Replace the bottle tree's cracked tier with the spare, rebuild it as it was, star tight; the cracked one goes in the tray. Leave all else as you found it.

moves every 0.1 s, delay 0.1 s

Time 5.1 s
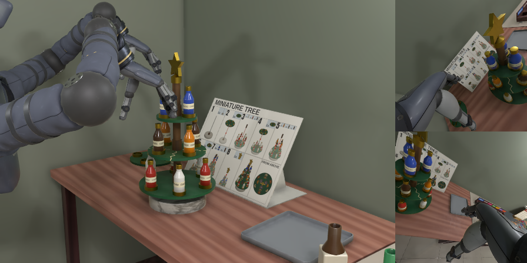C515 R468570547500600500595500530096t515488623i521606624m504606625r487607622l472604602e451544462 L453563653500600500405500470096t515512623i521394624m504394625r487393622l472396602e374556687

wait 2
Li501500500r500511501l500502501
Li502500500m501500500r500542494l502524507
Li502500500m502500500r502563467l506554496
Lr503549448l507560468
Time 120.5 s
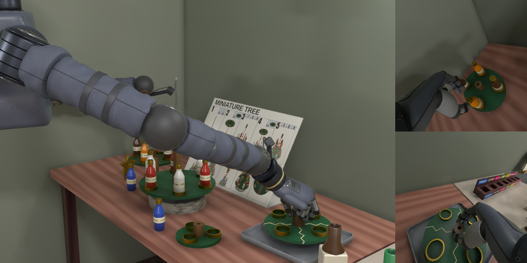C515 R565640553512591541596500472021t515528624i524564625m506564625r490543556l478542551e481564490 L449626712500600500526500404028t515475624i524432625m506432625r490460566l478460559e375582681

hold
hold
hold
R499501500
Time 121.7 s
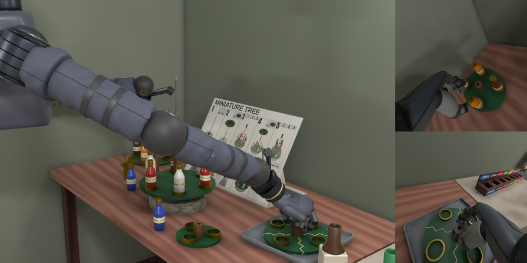C515 R565648553512591541596500473021t515528624i524564625m506564625r490543556l478542551e480568494 L449626712500600500526500404028t515475624i524432625m506432625r490460566l478460559e375582681

hold
R499499500
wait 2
Le502509492
Le504518483
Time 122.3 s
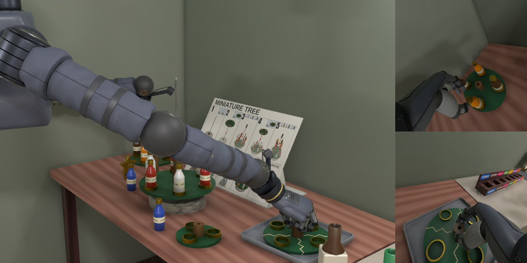C515 R565648553512591540596500473021t515528624i524564625m506564625r490543556l478542551e480569494 L449626712500600500526500404028t515475624i524432625m506432625r490460566l478460559e375582681

L500500499e506522479
Le507522478
Le509522476
Le509519477
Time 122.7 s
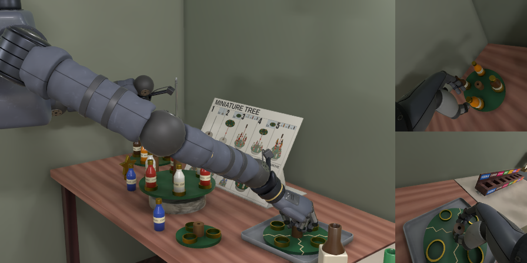C515 R565648553512591540596500472021t515528624i524564625m506564625r490543556l478542551e480568495 L449626712500600499526499404028t515475624i524432625m506432625r490460566l478460559e377591673

L499500500
hold
hold
hold
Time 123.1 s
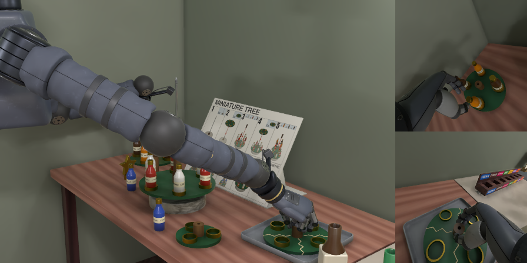C515 R565648553512591540596500472021t515528624i524564625m506564625r490543556l478542551e480568495 L449626712500600499526499404028t515475624i524432625m506432625r490460566l478460559e379596667

Rt501514496i499494498m500492497 L503500507501498497500t500505500i500495500m500495500
Rt500504499i500498499m500498499 L505500515503496493500
R500498500t500499500i500501500m500501500 L508504524505493486500
R500496500t500498500i500502500m500502500 L509509528507490482500
